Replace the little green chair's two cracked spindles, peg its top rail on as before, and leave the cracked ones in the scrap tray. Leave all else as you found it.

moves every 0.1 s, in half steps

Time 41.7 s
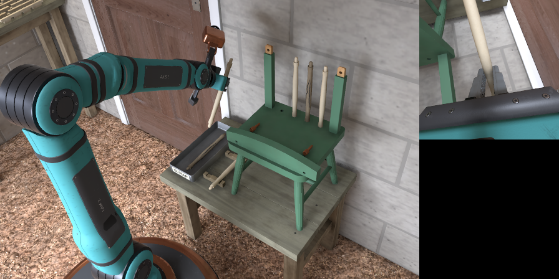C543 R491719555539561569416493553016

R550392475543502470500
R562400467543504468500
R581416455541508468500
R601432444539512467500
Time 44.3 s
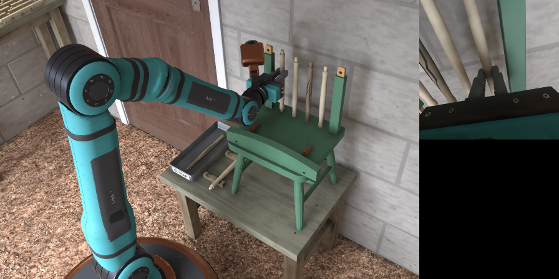C543 R539707545563500578422500563016

R496512499
R498512500
R496512499
hold
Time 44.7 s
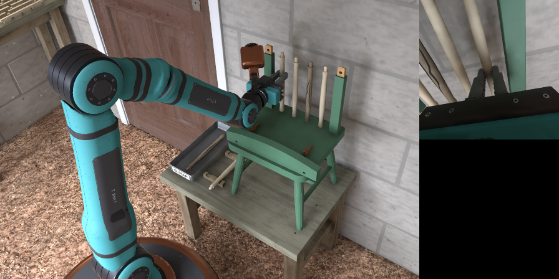C543 R539709545563500578422500563016

R498504498502500500500
hold
R498500500
hold
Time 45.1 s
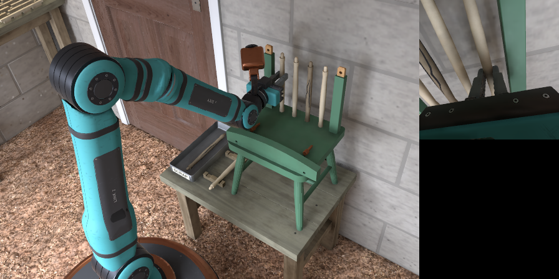C543 R539710545563499578422500563016

hold
R498498498
hold
hold
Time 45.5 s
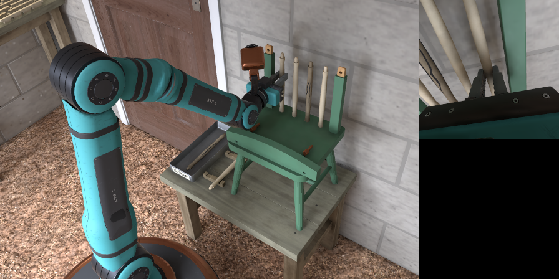C543 R539710545563499578422500563016

hold
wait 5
R498496500500500500513
hold
hold
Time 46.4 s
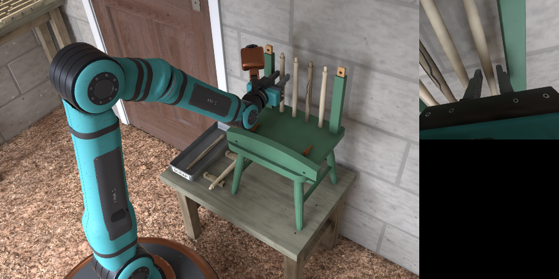C543 R539710545563499578422500563029

hold
R490494488
R474486470
R476480446
R497476423
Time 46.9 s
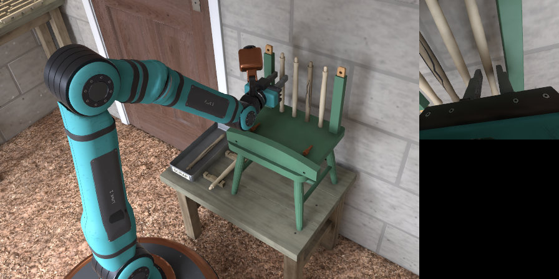C543 R537709542563499578422500563029

R538482408
R575488404
R591494416
R586496438498502502500
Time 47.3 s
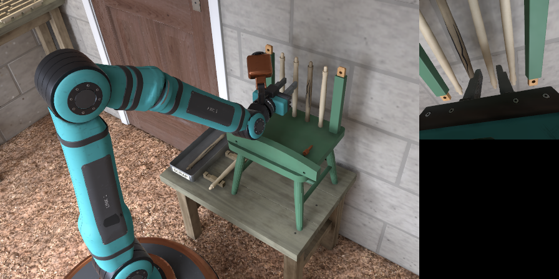C543 R545707528563499578422500563029

R562498461
R535496479
hold
hold
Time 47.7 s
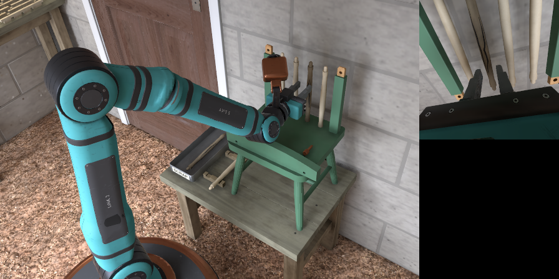C543 R553707523563500577423500563029

hold
hold
R500510500500498498500
R502520502
R512522514
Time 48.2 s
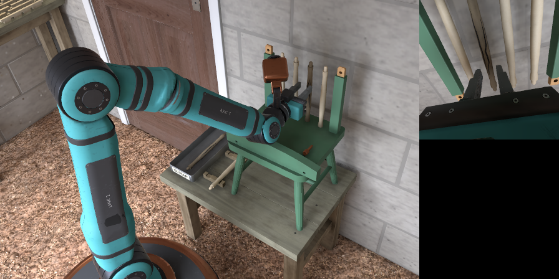C543 R554708523563500578422500563029

R522512528
R527502534
R525498534
R517498525
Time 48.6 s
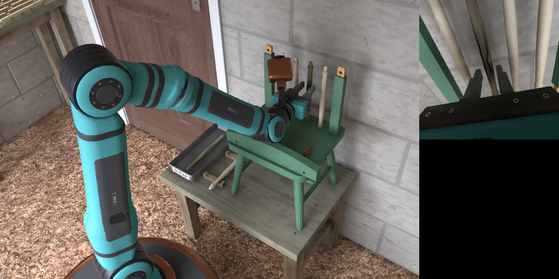C543 R558710527563500578422500563029

R508496513
hold
hold
hold
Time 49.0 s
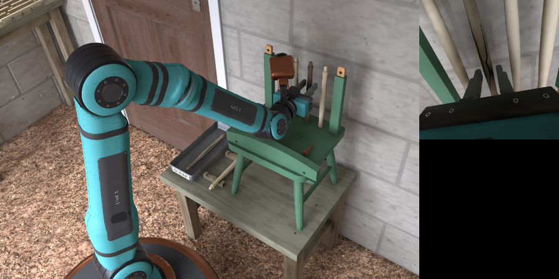C543 R559710529563500578422500563029

R498498500500500500471
hold
hold
R498496498
R498492498
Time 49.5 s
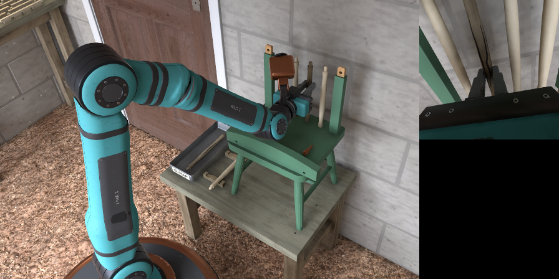C543 R559710529563500578422500563016

R498470498
R498446498
R498428498
R498426498
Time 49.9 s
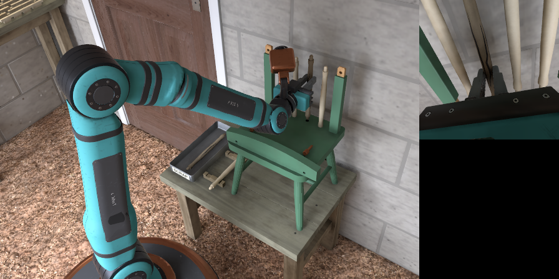C543 R559703529563500578422500563016

R498446500
hold
hold
hold
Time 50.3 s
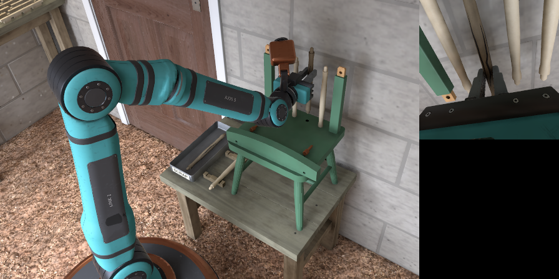C543 R559698529563500578422500563016

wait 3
R496496497
hold
hold
R477494480
R453492465498500502500
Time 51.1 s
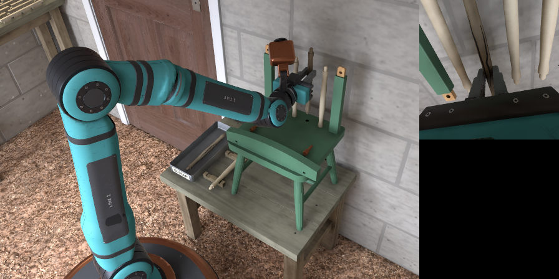C543 R559698529563500578422500563016

R418488456493498505500
R390486464491498509500
R375490498486496512500
R370496533486496516500
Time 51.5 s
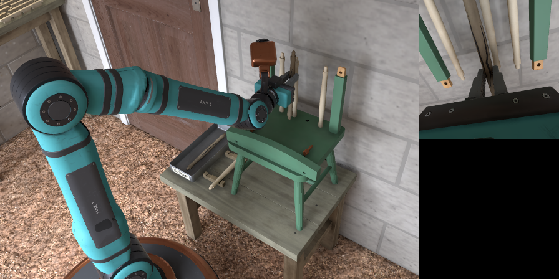C543 R542696524562507578421500562016

R370502562483492518500
R370504576483490520500
R367502580481488519500
R367502580481488519500
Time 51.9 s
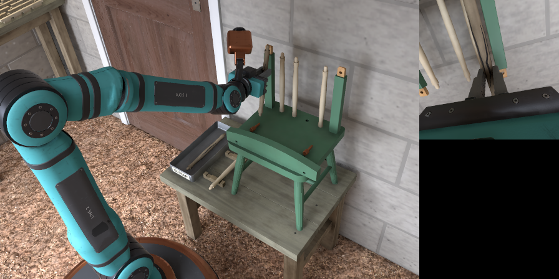C543 R525697534558518579420497559016

R369508582479488519500
R371516580477488521500
R379536579472490526500
R390556573467492530500
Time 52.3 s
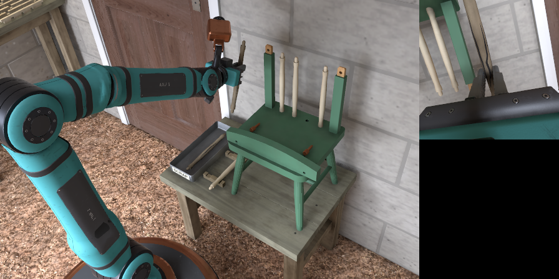C543 R503701548550537579417495555016

R408578565463494531500
R423594555461498531500
R439604544459500530500
R448608537457502530500
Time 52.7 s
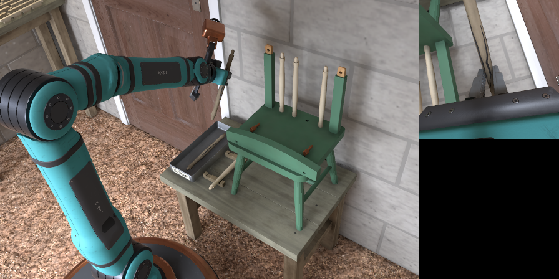C543 R492715556541560569417493556016

R455610530457502530500
R459612528457502530500
R462616525457504530500
R464618525457504528500
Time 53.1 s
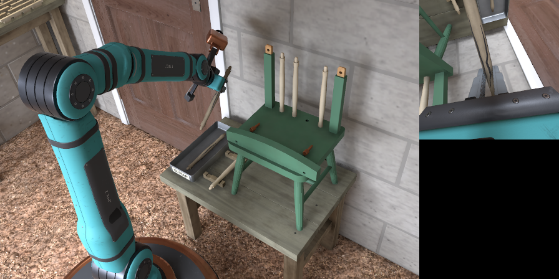C543 R486733561530580552419492559016

R464624523457502528500
R464628523457502528500
R467636519457502528500
R467640517458502526500
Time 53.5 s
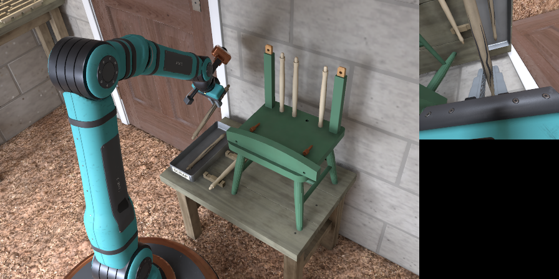C543 R480754565518593531421494561016

R469644516460500522500
R472644514463500521500
R474644512467500519500
R476638511469500518500
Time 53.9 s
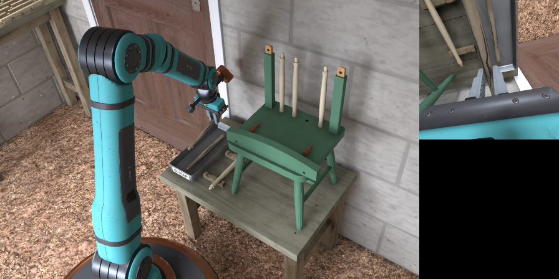C543 R476777567507599512422498562016

R478618509474500514500
R483590508480500511500
R489554504487500506500
hold
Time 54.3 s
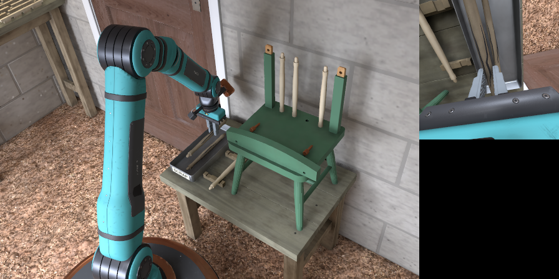C543 R474791569501600501422500562016

R498508500498500502500
hold
hold
hold
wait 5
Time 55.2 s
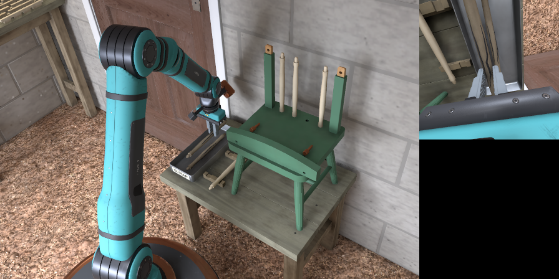C543 R474792569500600500422500562016

R500526500
R502556500
R502592500
R502606500
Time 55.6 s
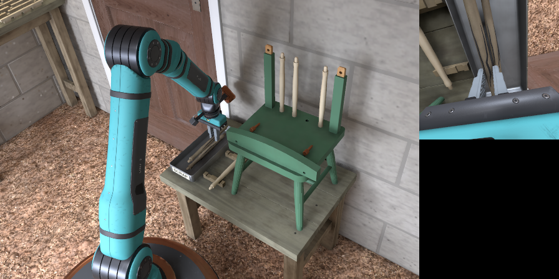C543 R474801569500600500422500562016

R500594498
R500574498
R500544498
hold
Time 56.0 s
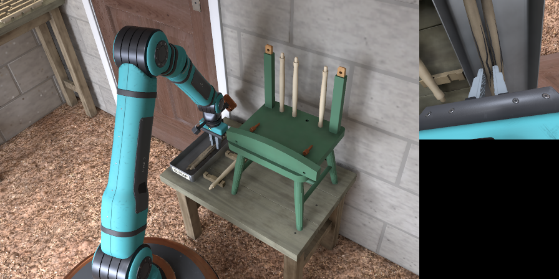C543 R474809569499600501422499562016

hold
hold
R500500500500500500500
hold
hold
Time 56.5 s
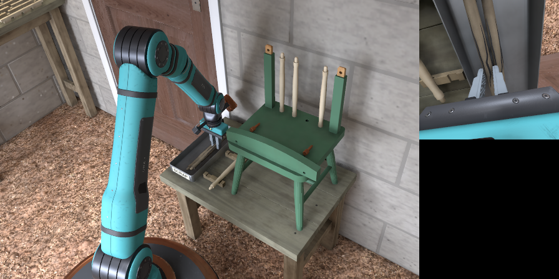C543 R474809569499600501422498562016

hold
hold
R500496498
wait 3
R498496500
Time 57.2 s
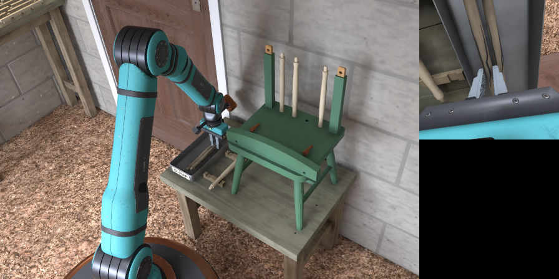C543 R475809569499600501422498562016

R498496500500500500513
hold
hold
hold
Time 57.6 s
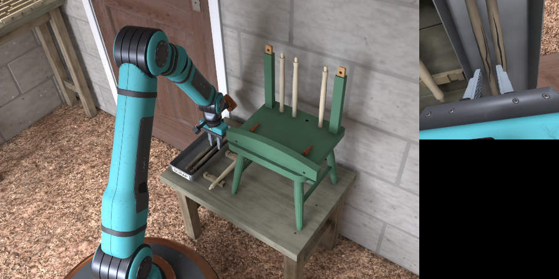C543 R474809569499600501422498562029

R500492498498500498500
R500480498
R501454496496500497500
R505416491496500497500
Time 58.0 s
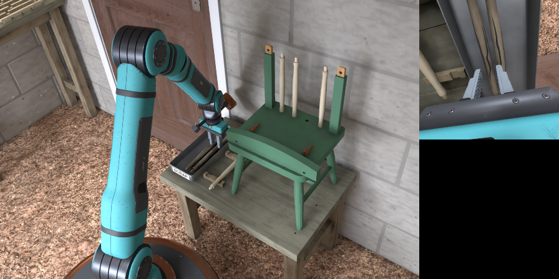C543 R475806569500600500422500562029

R518402474493500491500
R538420445485502482500
R559454416476502470500
R571488399471504463500
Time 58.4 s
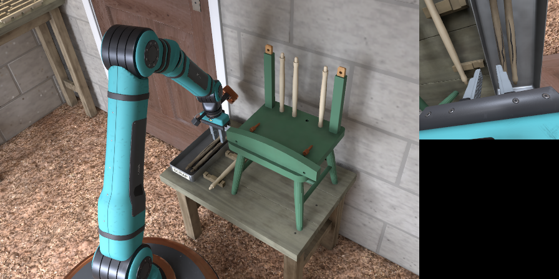C543 R480794560509599492423512562029

R571504399471502463500
R559508414474502468500
R544506438481500477500
hold
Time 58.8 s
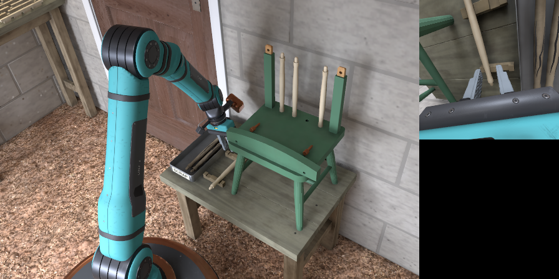C543 R489796548524595480427532560029

R513500484495500493500
hold
hold
hold
hold
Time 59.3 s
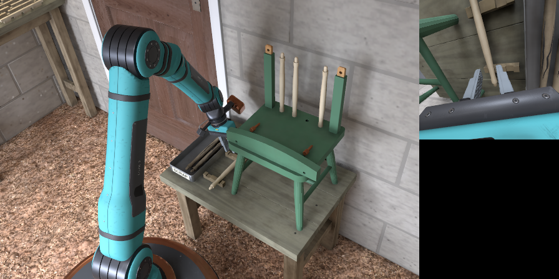C543 R490796546526594478428534560029

R503518494
R508538489
R515560482498498498500
R519570481
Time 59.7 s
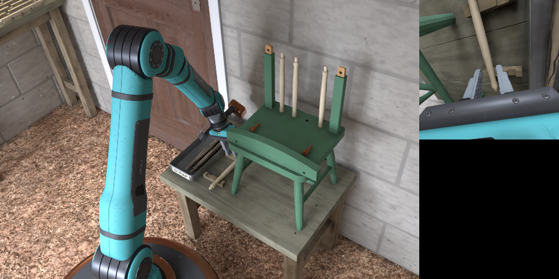C543 R492802545527594478427535560029

R517564482
R514552484
R510532489
hold
